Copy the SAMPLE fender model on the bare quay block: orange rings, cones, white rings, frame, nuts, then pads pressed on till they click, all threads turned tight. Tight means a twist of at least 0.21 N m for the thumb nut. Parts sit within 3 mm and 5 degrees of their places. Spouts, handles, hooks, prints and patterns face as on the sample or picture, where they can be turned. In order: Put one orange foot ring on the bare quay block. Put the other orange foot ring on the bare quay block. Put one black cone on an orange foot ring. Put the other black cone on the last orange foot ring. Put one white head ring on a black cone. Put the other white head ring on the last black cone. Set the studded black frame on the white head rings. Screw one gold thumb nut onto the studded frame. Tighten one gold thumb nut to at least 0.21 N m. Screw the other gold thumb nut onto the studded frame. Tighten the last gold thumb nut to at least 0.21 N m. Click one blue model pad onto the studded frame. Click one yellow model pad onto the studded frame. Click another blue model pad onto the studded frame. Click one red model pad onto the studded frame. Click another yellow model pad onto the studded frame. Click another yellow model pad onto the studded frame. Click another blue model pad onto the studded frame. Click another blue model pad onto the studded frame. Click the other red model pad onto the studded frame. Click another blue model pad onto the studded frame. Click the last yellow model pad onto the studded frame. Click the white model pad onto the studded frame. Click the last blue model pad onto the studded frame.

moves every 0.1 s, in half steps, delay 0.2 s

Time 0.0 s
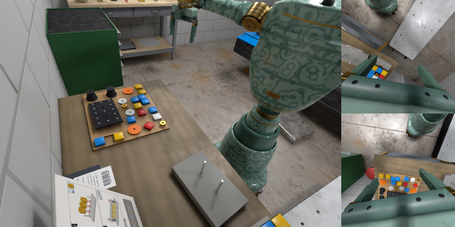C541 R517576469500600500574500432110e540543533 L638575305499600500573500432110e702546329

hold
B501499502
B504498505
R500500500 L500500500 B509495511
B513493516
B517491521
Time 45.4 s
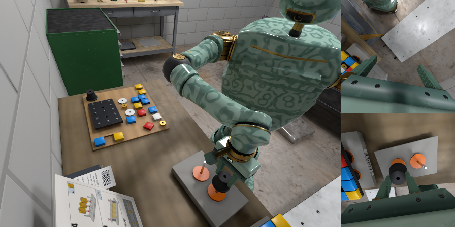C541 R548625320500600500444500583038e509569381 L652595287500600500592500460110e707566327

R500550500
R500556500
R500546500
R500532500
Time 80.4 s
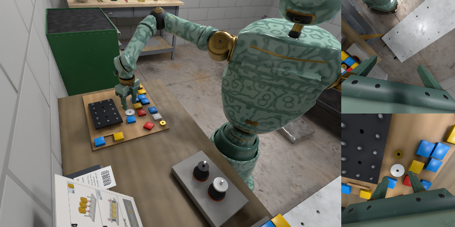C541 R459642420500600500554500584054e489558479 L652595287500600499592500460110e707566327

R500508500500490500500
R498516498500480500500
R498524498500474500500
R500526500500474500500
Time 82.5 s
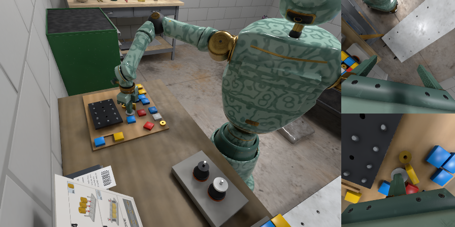C541 R459652419499600500536500593012e487563476 L652595287500600500592500460110e707566327

R505514511500500498518
R498500502498500500500
R498500502500500500495
hold
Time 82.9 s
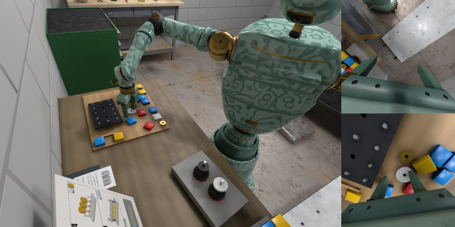C541 R459652419500600500535500593056e487563476 L652595287500600500592500460110e707566327

hold
hold
R500488500
R500476500498502500500
R502472502498518500500
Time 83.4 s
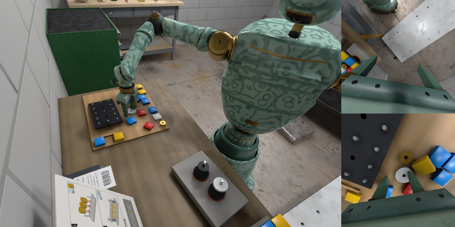C541 R459651419500600501536500593051e487563476 L652595287500600499592500460110e707566327

R502476504500538500500
R503482506500554500500
R503488506500564498508
R503490508500570498500
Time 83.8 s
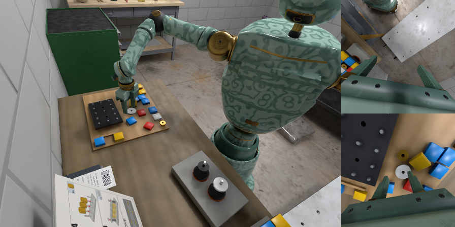C541 R459646420499600500557501582051e488560478 L652595287500600499592500460110e707566327

R503490508500566498500
R507488511500544500500
R507486511500522500500
R505490507
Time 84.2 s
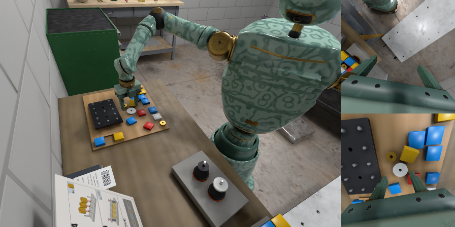C541 R460644421500600500586500551059e489557479 L652595287500600499592500460110e707566327

hold
hold
R498514502
R498530504
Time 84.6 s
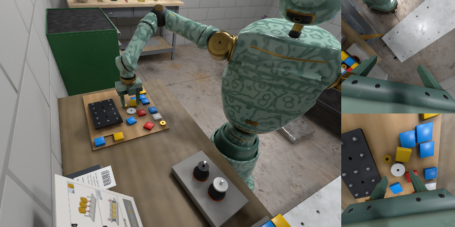C541 R460642422500600500589500546059e490555480 L652595287500600499592500460110e707566327

R500538502
R500536500
R500532500
R502526502
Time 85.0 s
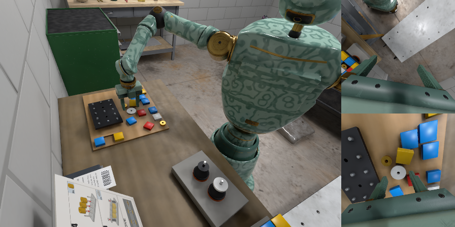C541 R460650422500600500589500546059e488558478 L652595287500600499592500460110e707566327

R502516500
hold
hold
R500498502500500500460
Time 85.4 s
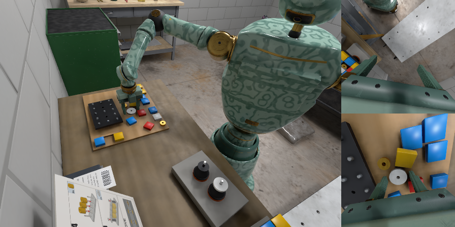C541 R460653422500600500588500547059e487560477 L652595287500600499592500460110e707566327

R500498502500500500460
R500500500500500500460
R500500500500500500490
R500500500500500500490
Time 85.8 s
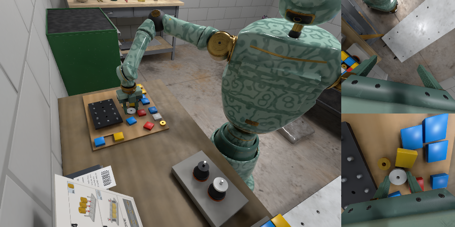C541 R460653422500600500588500547045e487560477 L652595287500600499592500460110e707566327

R500500500500500500490
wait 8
R500484500
R502468498
R513452489500498500500
R529444475500494500500e507492511
R547448455500480500500
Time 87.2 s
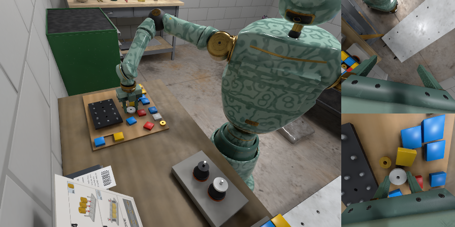C541 R460649422500600500588500547045e488558478 L652595287500600500592500460110e707566327

R565460439500466500500
R574470432500458500500
R577476428500454500500
R577480428498450498500
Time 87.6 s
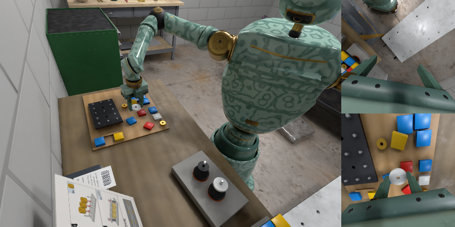C541 R474638409499600500576501565045e487560476 L652595287500600500592500460110e707566327

R577480428498450498500
R577480428500450500500
R577480428500452500500
R577480428500452500500
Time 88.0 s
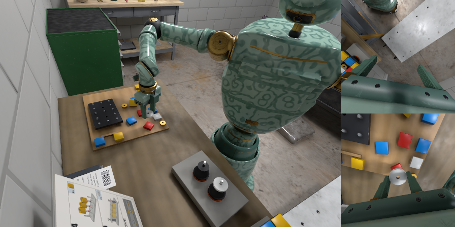C541 R488635396500600500551500586045e482574465 L652595287500600499592500460110e707566327

R577480428500450500500
R577480428500450502500
R577480428498452502500
R577480428498452500500
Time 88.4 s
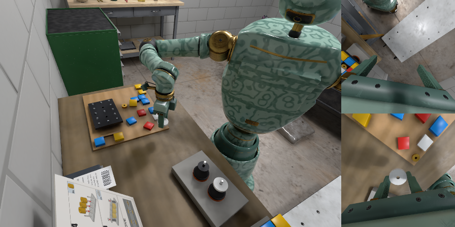C541 R504631380500600500517500599045e481589443 L652595287500600499592500460110e707566327

R576480430500450500500
R576478430500450500500
R579478428498452500500
R579482428498454500500e540490400
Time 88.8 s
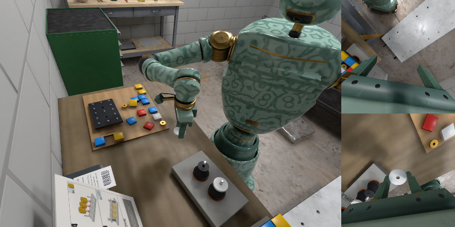C541 R523626362500600500476500597045e485592419 L652595287500600499592500460110e707566327

R576486432500456500500
R567490439500468500500e543486422
R556498448498482500500e539492440
R538510464498492498500e528506463
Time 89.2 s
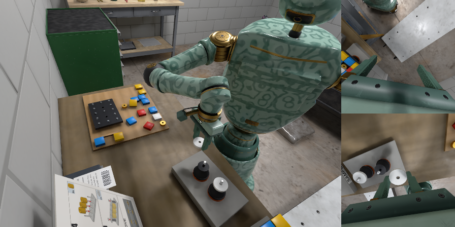C541 R537623349500600501449499586045e494589399 L652595287500600499592500460110e707566327

R520518480498498498500
R507512493
hold
hold
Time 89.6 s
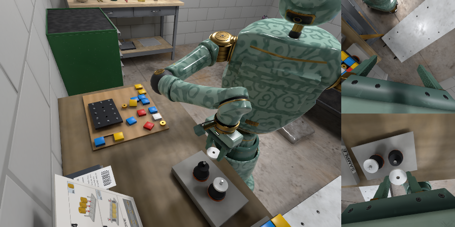C541 R544625342500600500444500583045e499590393 L652595287500600500592500460110e707566327

R500500502
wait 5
R500498502
hold
hold
hold
